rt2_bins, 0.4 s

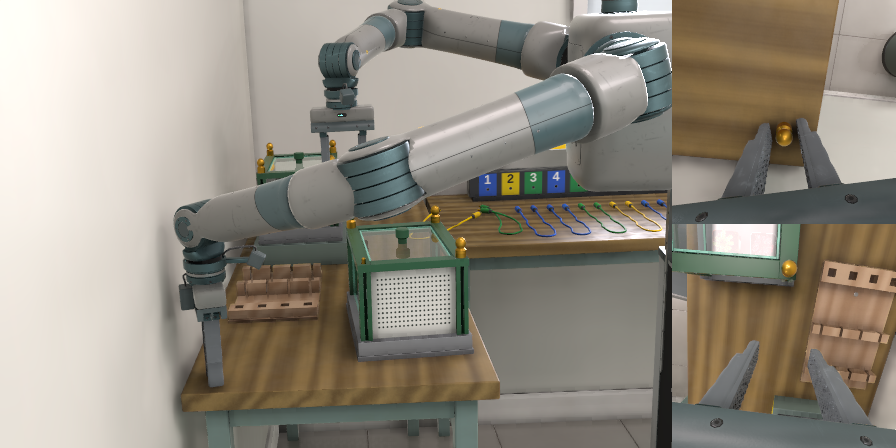R 571 -123 236, 0 0 -100, 99 13 0, 60. L 743 319 15, 1 0 -100, -38 93 0, 31. Base. Camera 334 1522 586, 15 -96 -25, -99 -14 -5

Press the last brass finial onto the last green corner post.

0 128 128 128 128 128 128 136 128 128 128 128 128 128 254 128 128 128
